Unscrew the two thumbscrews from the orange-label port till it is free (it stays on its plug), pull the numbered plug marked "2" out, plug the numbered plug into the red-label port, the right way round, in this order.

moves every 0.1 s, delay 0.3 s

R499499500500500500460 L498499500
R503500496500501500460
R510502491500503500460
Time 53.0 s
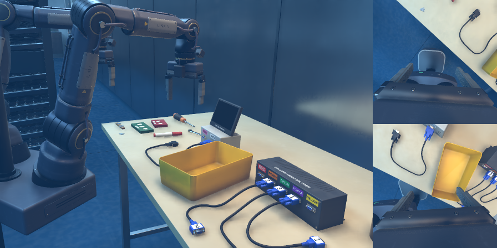C518 R501571529500600500586500449110e441505479 L418567580500600500586500449110e341504563

R521505483500506500460 L499500499
R531507476500509500460
R538510471500510500467
R540511470500511499500
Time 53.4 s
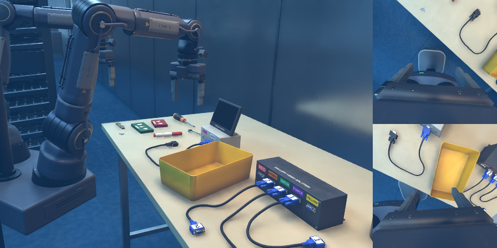C518 R504572527500600500585500447079e441505480 L418567580500600500586500449110e341504563

R541512469500511499500
R541512470500511499500
R541514470500512499500
R541515469500512499500
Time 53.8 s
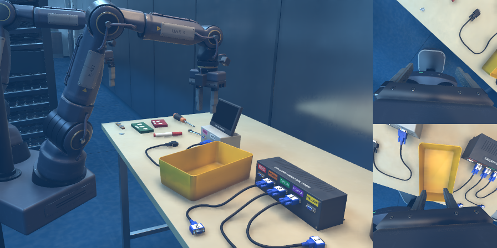C518 R520577515500600500575500434039e447506486 L418567580500600500586500449110e341504563

R539516470500511500500
R539518471500511500500
R538521472500511499500
R538524471500511499500
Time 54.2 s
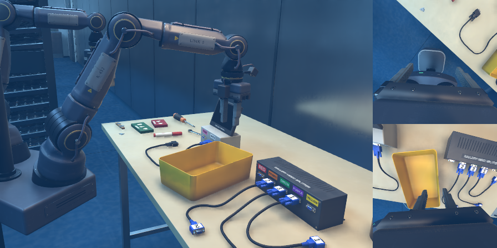C518 R538583502500600500563500423039e459513495 L418567580500600500586500449110e341504563

R533525475500510499500
R528527479500510499500
R520523485500508499500
R512517490500505499500
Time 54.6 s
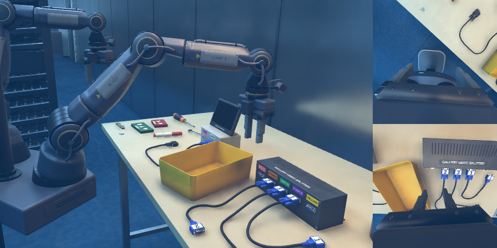C518 R554593490499600500550501414039e475526497 L418567580500600500586500449110e341504563

R505508495500503499500
hold
hold
hold
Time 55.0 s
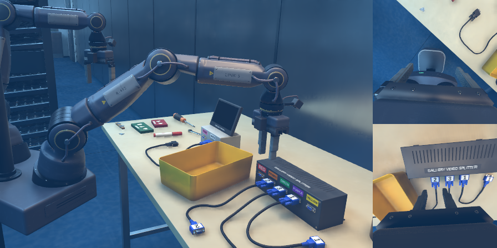C518 R562602484500600500542500409039e484537495 L418567580500600500586500449110e341504563

hold
hold
R497497500
hold
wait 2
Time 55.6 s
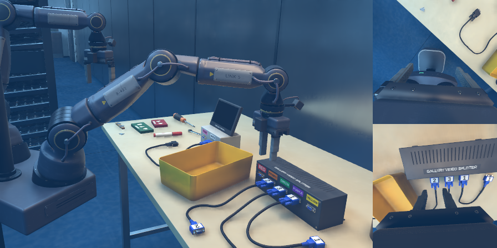C518 R563602484500600500541500409039e485538494 L418567580500600500586500449110e341504563

R495509498
R492519497
R490528496
R490532496
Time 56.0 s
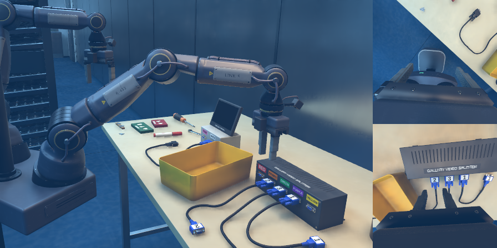C518 R562602484500600500541500409039e484537495 L418567580500600500586500449110e341504563

R493533497
R496529499500500500496
R498523499
R499516499
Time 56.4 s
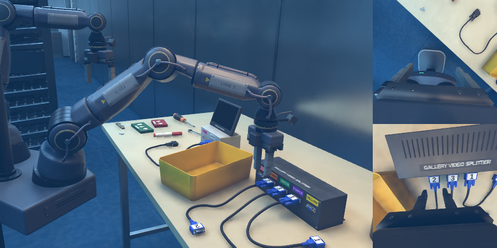C518 R559615483500600500541500409039e483536495 L418567580500600500586500449110e341504563

R501508495
R502505492
R502519493
R501535495
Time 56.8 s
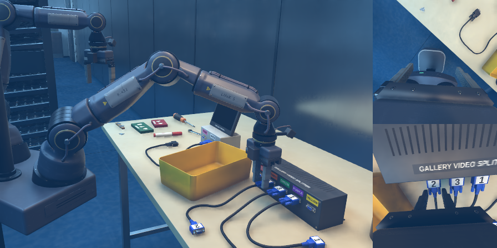C518 R559624482500600500541500409035e485539495 L418567580500600500586500449110e341504563

R496533502e505511509
R493511509 L500499499
R493481510
R496461505
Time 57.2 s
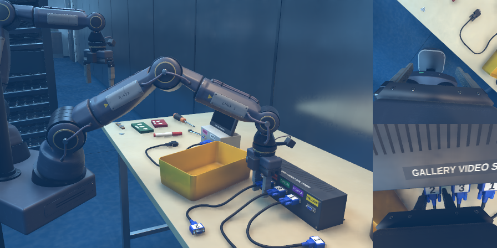C518 R559633482500600501541501409036e488543495 L418567580500600500586500449110e341504563

R501464498 L496499501
R504483493
R504506492
R502519494
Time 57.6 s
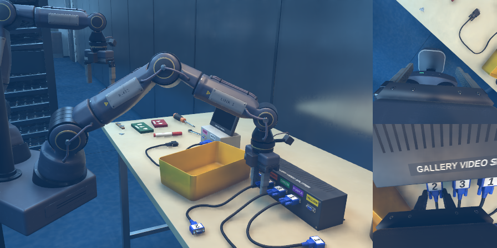C518 R558626483500600500540500409036e486540497 L418567579500600500586500449110e341504563

R501524495
R499524497 L499499499
R497516502
R494504507 L499499499
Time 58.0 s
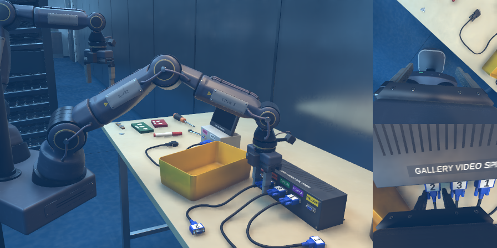C518 R559629482499600501541501409036e487542496 L418567580500600500586500449110e341504563

R494490508 L498499499
R496478505
R497472504
R498472503 L497500501
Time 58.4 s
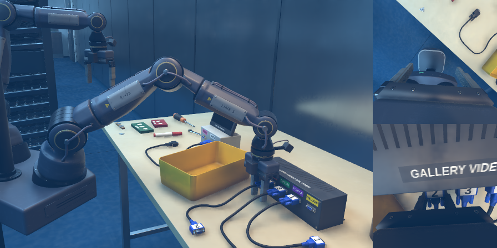C518 R558634483500600500541500409036e488543497 L418567579500600500586500449110e341504563

R501482498
R504493493
R503507492
R501518495
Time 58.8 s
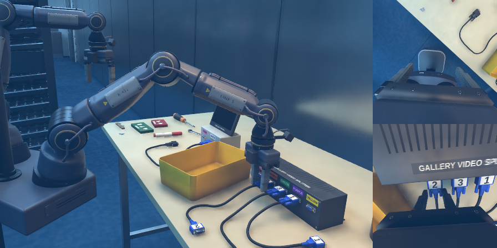C518 R558625483500600500541500409036e485539496 L418567580500600500586500449110e341504563

R500524495
R500524497 L499499499
R497516501 L499499499
R494505507
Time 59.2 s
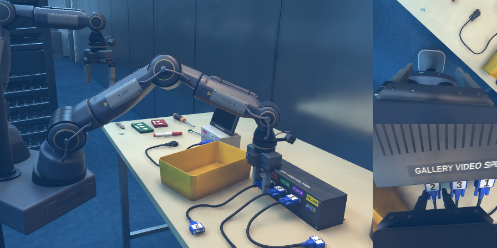C518 R559629482500600501541501409036e487541495 L418567580500600500586500449110e341504563

R494490509 L498499500
R497478506
R497472504
R498472503 L497500500
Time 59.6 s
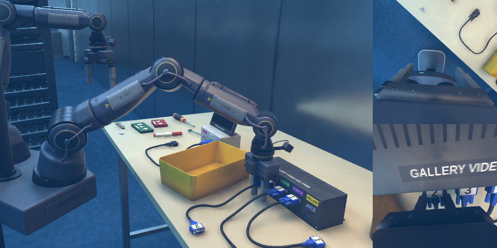C518 R558634483500600500541500409036e488543496 L418567579500600500586500449110e342504563

R501481499 L498500500
R503493494
R503508492
R500519493
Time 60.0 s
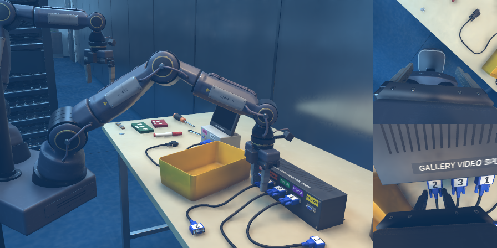C518 R558625483500600500541500409036e485539496 L418567580500600500586500449110e341504563

R496523495e505509504 L499499499
R494522495 L498499499
R493513501
R494504508
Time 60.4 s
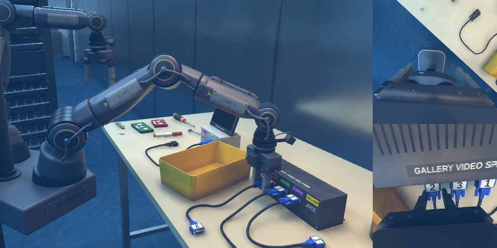C518 R559630482500600501541501409036e487541495 L418567580500600500586500449110e341504563

R496490509
R497479504
R494473502 L498499500
R492474500500500500508
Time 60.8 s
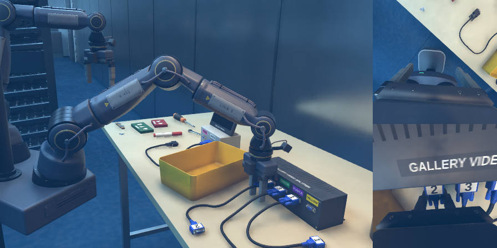C518 R557634482500600500541500409036e487542497 L418567579500600500586500449110e341504563

R495481498
R500488495
hold
hold
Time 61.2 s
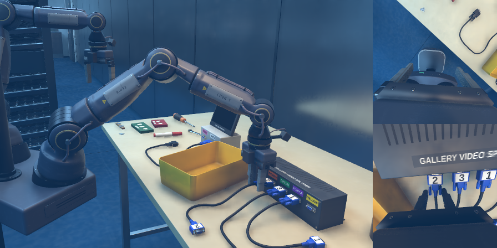C518 R555625482500600500540500409035e484537497 L418567580500600500586500449110e341504563

hold
hold
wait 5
R499499498
hold
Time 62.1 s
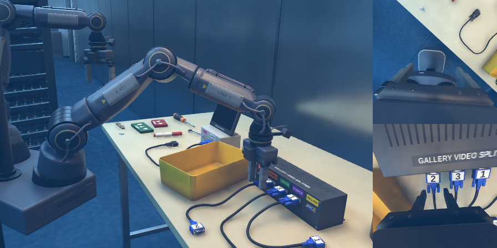C518 R556623481500600500540500409044e484536496 L418567580500600500586500449110e341504563

hold
hold
R505502503
R511505506
R515507507 L499500500
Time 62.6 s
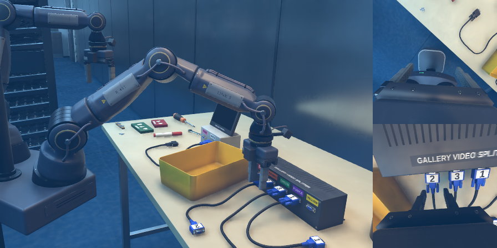C518 R556623481500600500540500409044e484537496 L418567580500600500586500449110e341504563

R515507507
R512506506
R508503504
R503500502
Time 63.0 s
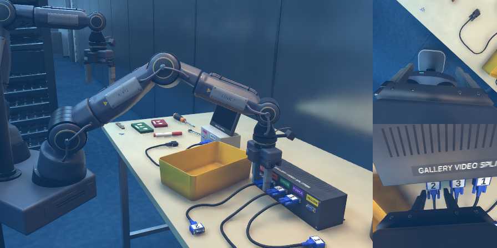C518 R560625483500600500541500409044e487541497 L418567580500600500586500449110e341504563

R500499501
hold
R499499500500499500478
hold
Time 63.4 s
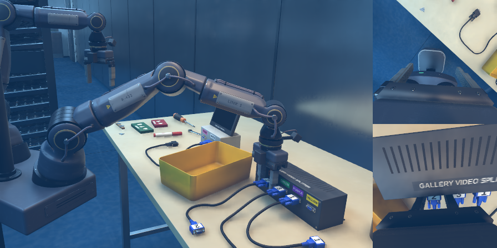C518 R564627485500600500540500409044e490546497 L418567580500600500586500449110e341504563

hold
hold
hold
hold
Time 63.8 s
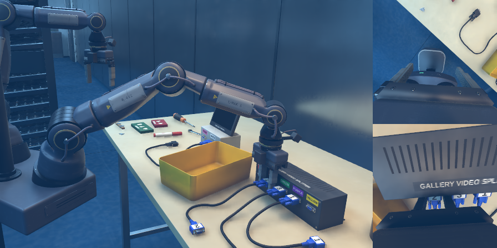C518 R564627485499600500541500409034e490547497 L418567580500600500586500449110e341504563

R497499498
R494499497
R490498495
R486498493
R483498494
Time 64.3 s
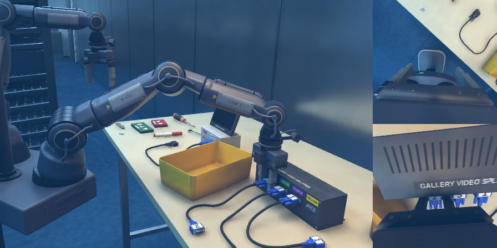C518 R564627485500600500541500409033e490546497 L418567580500600500586500449110e341504563

R485498499
R488499508
R488500517500500500500
R489499522
